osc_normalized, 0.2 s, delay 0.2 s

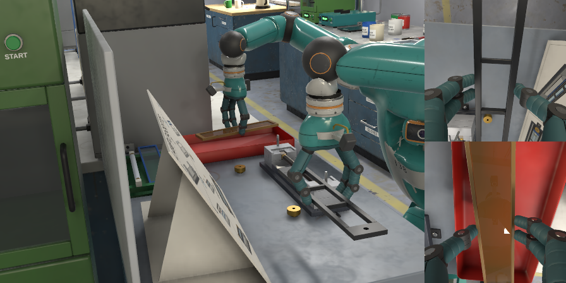R 339 -451 890, 1 1 -100, -18 -98 -1, 49, tips 0 -33 145, 12 33 147, -12 33 146. L 569 115 945, -1 1 -100, 94 -33 -1, 50, tips 0 33 145, 12 -34 146, -12 -34 146. Base. Camera 1183 711 1334, -52 -79 -32, -83 56 -6

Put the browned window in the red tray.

[-0.007, -0.033, -0.015, 0.003, 0.000, -0.035, 0.47, 0.000, 0.000, 0.000, 0.000, 0.000, 0.000, 0.000, 0.000, 0.000, 0.000, 0.000, 0.000, 0.000, 0.000, 0.000, 0.44, 0.000, 0.000, 0.000, 0.000, 0.000, 0.000, 0.000, 0.000, 0.000, 0.000, 0.000, 0.000]
